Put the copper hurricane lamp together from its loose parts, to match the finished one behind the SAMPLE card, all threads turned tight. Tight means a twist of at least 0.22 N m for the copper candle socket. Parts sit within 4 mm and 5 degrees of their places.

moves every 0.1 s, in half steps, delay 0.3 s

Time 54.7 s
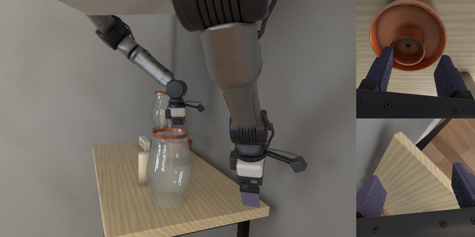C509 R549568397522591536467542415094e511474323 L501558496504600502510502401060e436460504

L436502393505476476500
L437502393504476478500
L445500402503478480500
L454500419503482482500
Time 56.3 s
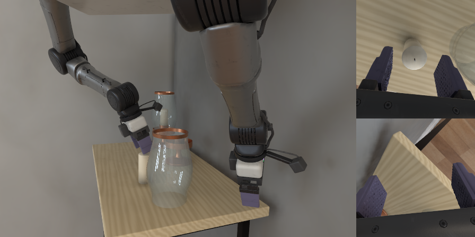C509 R549568396522591536467541415094e511474323 L475560449533593517545500411060e400485487

L502538501
L500528500
L500516500
hold
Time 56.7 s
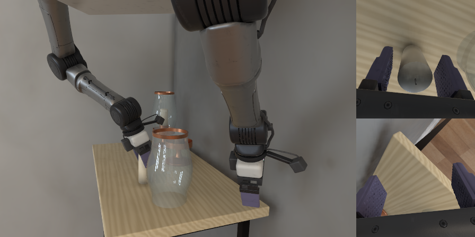C509 R549568396523591536467541415094e511474323 L477572450533593517545500411060e401491482

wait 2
L500500500500500500460
L500500500500500500460
L500500500500500500460
L500500500500500500460
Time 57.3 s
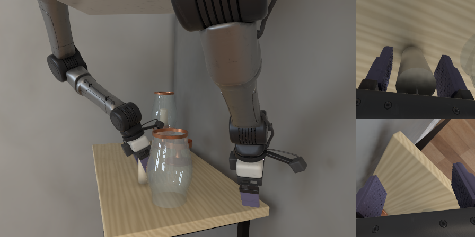C509 R549568396522591536467541415094e511474323 L477575450533593517545500411060e401492481

L500500500500500500460
L500500500500500500462
hold
hold
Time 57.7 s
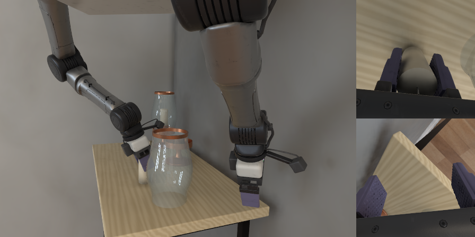C509 R549568396522591536467541415094e511474323 L477575450533593517545500411038e401492481

L500486500
L501462503
L516438521500496500500
L539426551500490500500
L562426581500484500500
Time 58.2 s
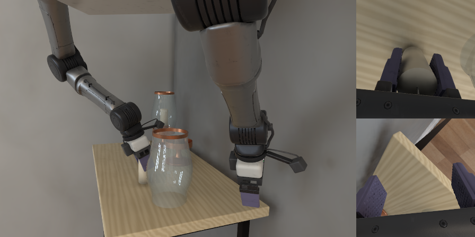C509 R549568396522591536467541415094e511474323 L477574450533593517545500411038e401492481

L573434596500482500500
L575442601500480500500
L577444602500480500500
L572446598500480500500
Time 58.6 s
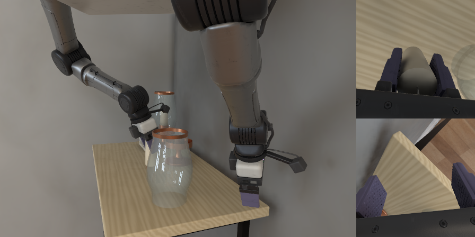C509 R549568396522591536467542415094e511474323 L483560459532593519550500414038e404485489

L565450588501482498500
L552460571501486498500
L537472550500490500500
L522484527
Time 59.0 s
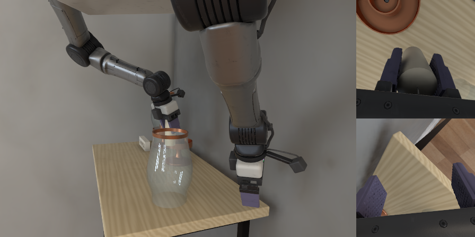C509 R549568396523591536467542415094e511474323 L499548480529593523562500422038e414476497

L509494510
hold
hold
L495504524
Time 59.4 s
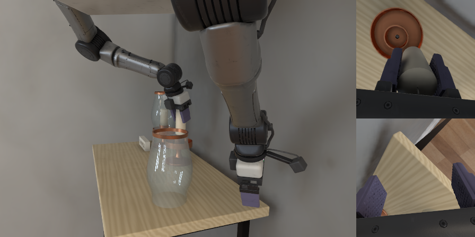C509 R549568396523591536467542415094e511474323 L507542491528593525568500427038e420471500

L493510547
L492516557
L494520545
L495528526
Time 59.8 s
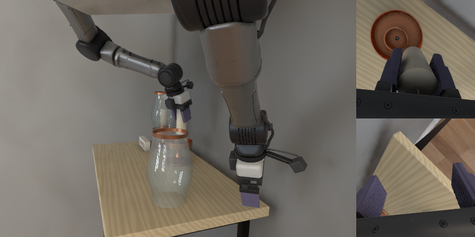C509 R549568396522591536467541415094e511474323 L507542493528593525568500426038e420471500

L498532510
L500532500
L501526498
L500516500
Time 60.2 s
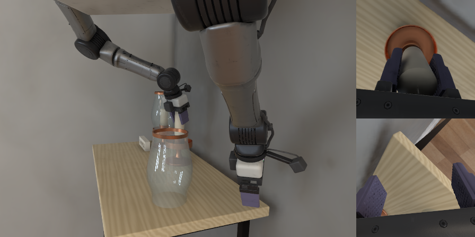C509 R549568396522591536467542415094e511474323 L505547502528593525568500427038e419470500

hold
hold
hold
L500502500500500500514
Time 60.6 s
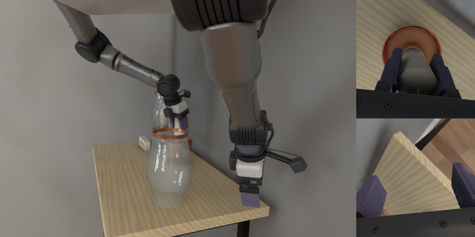C509 R549568396522591536467541415094e511474323 L505552502528593525568500427038e420473499

hold
hold
hold
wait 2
L500486500
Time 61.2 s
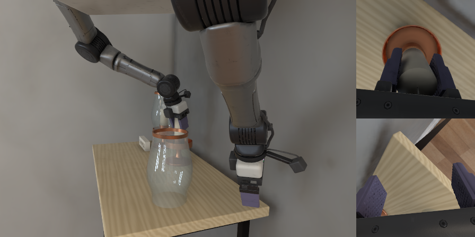C509 R549568396522591536467541415094e511474323 L505552502528593525568500426042e420473499

L500464500
L499436497500502500500
L500416489499508502500
L498412461499522504500
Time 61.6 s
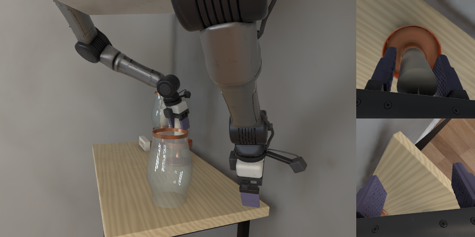C509 R549568396522591536467541415094e511474323 L505552502528593525568500426052e420473499

L493426421497544507500
L490450385497560507500
L490474368495564507500e517484506
L488490361497564503500
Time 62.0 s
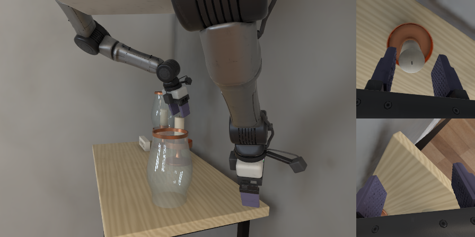C509 R549568396522591536467542415094e511474323 L505536499528593523562500422052e417464504

L487498358496564500500
L487500358496564499500
L489500359497562497500
L490500368498558493500e549522482
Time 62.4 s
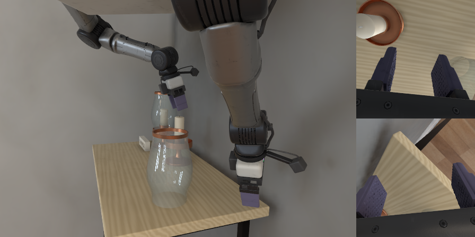C509 R549568396522591536467541415094e511474323 L503529474531595508524501403052e420460506

L488500382498552493500e546524481
L492500407498542493500
L495500434498530495500
L497500463499516497500
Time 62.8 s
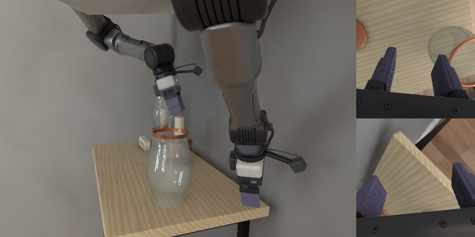C509 R549568396523591536467541415094e511474323 L501529445534594493480499402052e430462504

L497500484
L500500496500502500500
hold
L501500503
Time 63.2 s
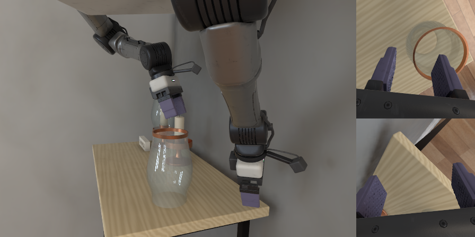C509 R549568396522591536467541415094e511474323 L500529430535592484458500409052e436465501

L502508501500500500482
L506524496
L508538495
L507542494
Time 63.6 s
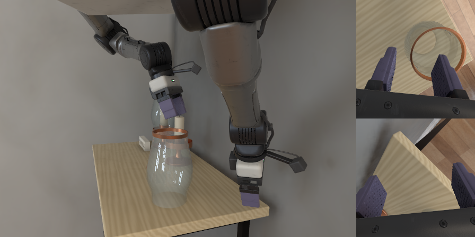C509 R549568396522591536467541415094e511474323 L500529430535592484457500409052e437465501

L505542498
L503542499
L500536500
L498530499e489522489
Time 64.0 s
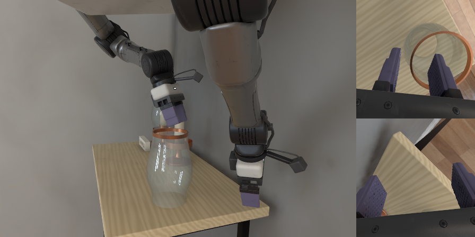C509 R549568396523591536467541415094e511474323 L502535429535592484457500409037e438468499

L498522499e488518491
Le495508496
hold
hold
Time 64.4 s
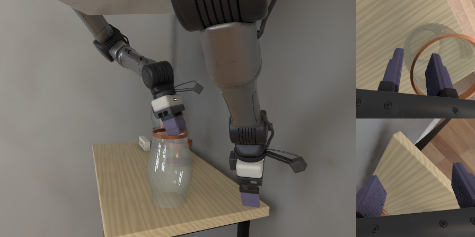C509 R549568396522591536467541415094e511474323 L502543429535592484457500410034e437473496

hold
L500500500500500500466
hold
hold
hold
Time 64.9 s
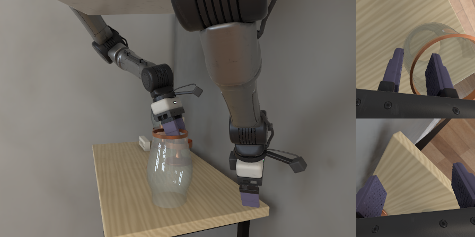C509 R549568396522591536467541415094e511474323 L502544429535592484457500410034e437474496

hold
hold
hold
hold
hold
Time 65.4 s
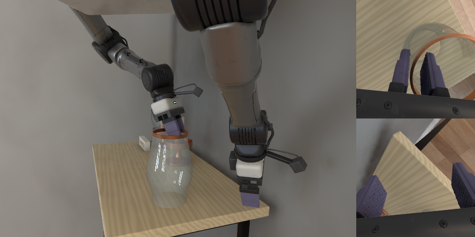C509 R549568396522591536467541415094e511474323 L502544429535592484457500410014e437474496

hold
L500488500
L501464503498498499500
L501436520498490499500
L500412547498478499500
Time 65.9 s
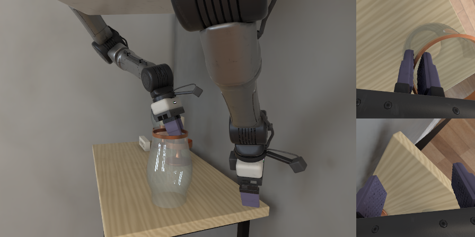C509 R549568396522591536467541415094e511474323 L502544429535592484458501409010e436474496

L497404576500468500500
L498408596500460500500e442442540
L497416606498454499500
L496418607498452499500
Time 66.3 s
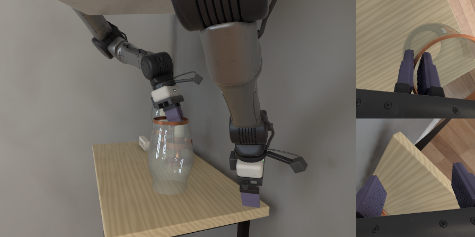C509 R549568396522591536467541415094e511474323 L502533433536592487464500407010e435467500

L496416607500452500500
L498416608500452500500
L497418610501452498500
L497422612501452498500
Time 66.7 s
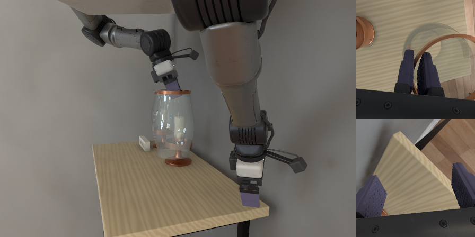C509 R548568396522591536467541415094e511474323 L500515454538592498495500400010e422455507

L496430614500452500500e454456508
L496442620500450500500e460464504
L494460619501452498500e465472502
L495478611501458498500
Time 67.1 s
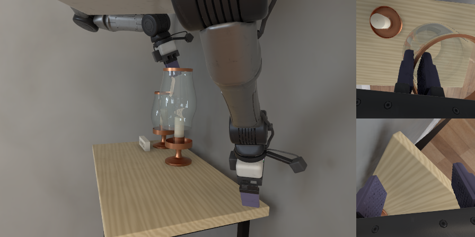C509 R549568396522591536467542415094e511474323 L499498477537592511529500404010e412441511

L494494590500466500500
L496500563500476500500
L497502535501488498500
L500500513499496497500
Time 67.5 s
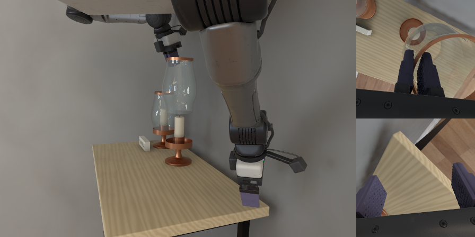C509 R548568396522591536467542415094e511474323 L498490501531592523559500419010e405436512

hold
hold
hold
L501520498
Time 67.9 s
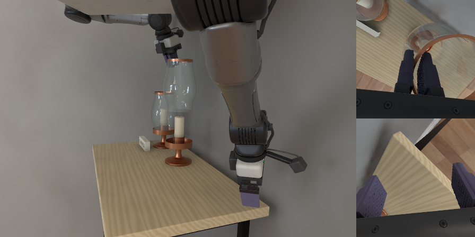C509 R549568396522591536467541415094e511474323 L497490510528592527568500427010e404436512

L503544499
L501566498
L501572498497500501500
L501574498
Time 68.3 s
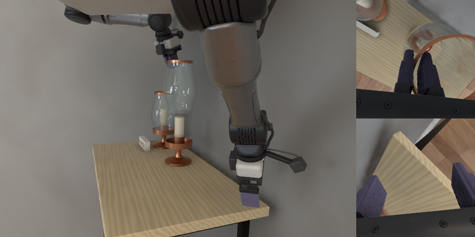C509 R549568396522591536467541415094e511474323 L497493510528592527568500427010e404436512

L503568499
L500564500
L498558499
L498544499
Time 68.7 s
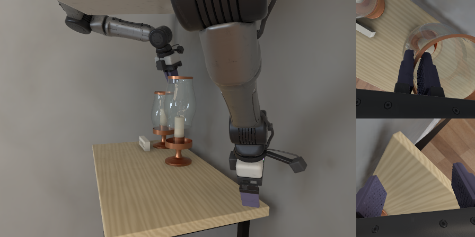C509 R549568396523591536467541415094e511474323 L497508510528592527568501427010e406445510

L501530498
L500520500
L500516500
hold
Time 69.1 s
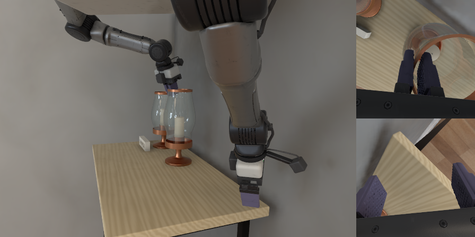C509 R549568396522591536467541415094e511474323 L497520510528592526568500427010e407453508

hold
hold
L500504500
L500512500
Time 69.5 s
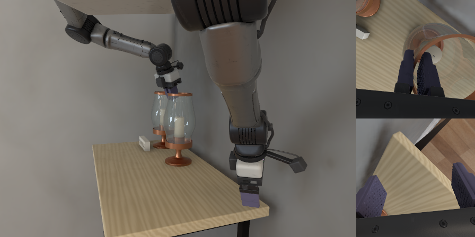C509 R549568396522591536467541415094e511474323 L497523510527592526568500427010e407455507

L500516500
L500512500
hold
hold
hold
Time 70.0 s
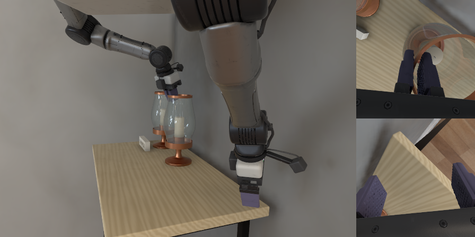C509 R549568396522591536467541415094e511474323 L497525510528592526568500427010e408456507

L500504500500500500522
hold
hold
hold
hold
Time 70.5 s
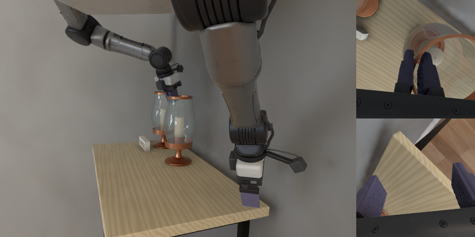C509 R549568396522591536467541415094e511474323 L497526510528592527568501427010e408457507

L500500500
hold
hold
L500486500
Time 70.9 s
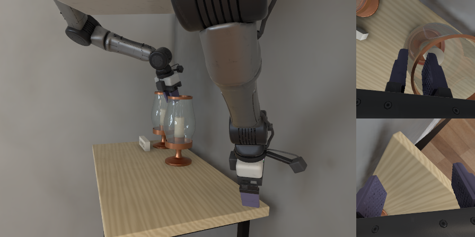C509 R549568396522591536467541415094e511474323 L497526510528592527568501427028e408457507

L500462500
L482444496
L455442489
L420454481
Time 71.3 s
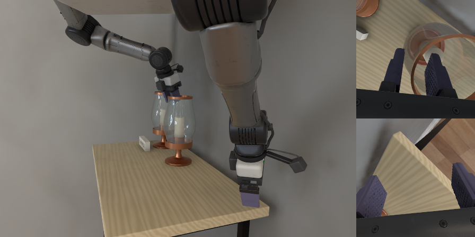C509 R549568396522591536467541415094e511474323 L497525510528592526568500427032e408456507

L391474472
L379490470
L385498470
L410498477
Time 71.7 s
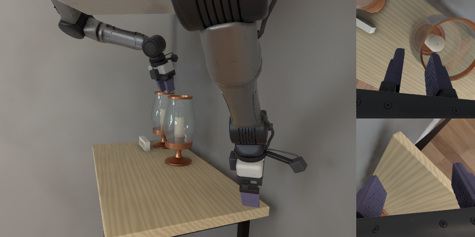C509 R549568396522591536467542415094e511474323 L489514508528592527568500427032e398449508

L438498483
L465500491
L486500497
hold
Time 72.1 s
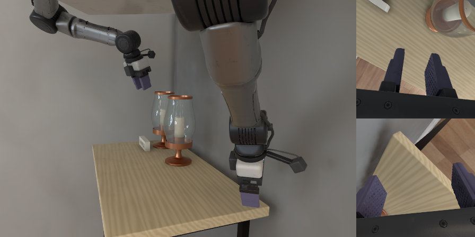C509 R548568396522591536467541415094e511474323 L466512501528592527568500427032e376446501

L500500500
hold
hold
hold
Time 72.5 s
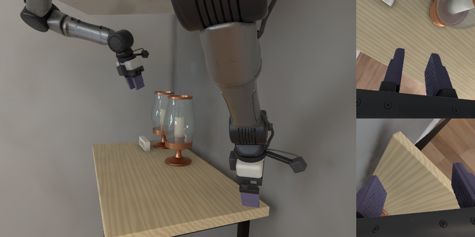C509 R549568396522591536467541415094e511474323 L462512500528592527568500427032e371445499

hold
hold
hold
hold
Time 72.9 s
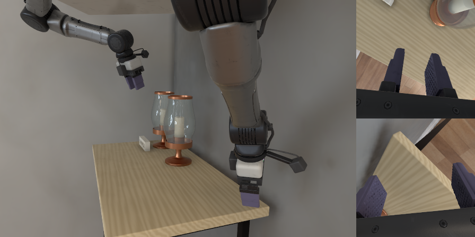C509 R549568396522591536467541415094e511474323 L462512500528592526568500427032e371445499

hold
hold
hold
hold
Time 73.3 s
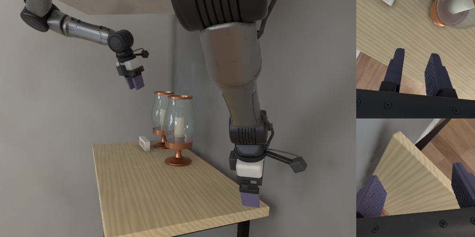C509 R549568396522591536467541415094e511474323 L462512500528592526568500427032e371445499

done
